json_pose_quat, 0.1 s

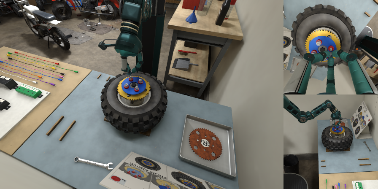R 596 38 255, 0 0 -100, -99 15 0, 8, tips 0 -12 152, 11 6 152, -11 6 152. Base. Camera 1009 177 615, -62 -13 -77, -22 98 1
{"arm": {"position": [0.596, 0.038, 0.255], "rotation": [0.002, 0.651, -0.759, -0.001], "gripper": 0.008, "thumb": [0.000, -0.012, 0.152], "index": [0.011, 0.006, 0.152], "middle": [-0.011, 0.006, 0.152]}, "base": [0.000, 0.000, 0.000]}

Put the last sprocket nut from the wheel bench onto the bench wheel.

{"arm": {"position": [0.597, 0.038, 0.246], "rotation": [0.002, 0.661, -0.751, -0.001], "gripper": 0.000, "thumb": [0.000, -0.004, 0.148], "index": [0.001, 0.001, 0.147], "middle": [-0.001, 0.001, 0.147]}}
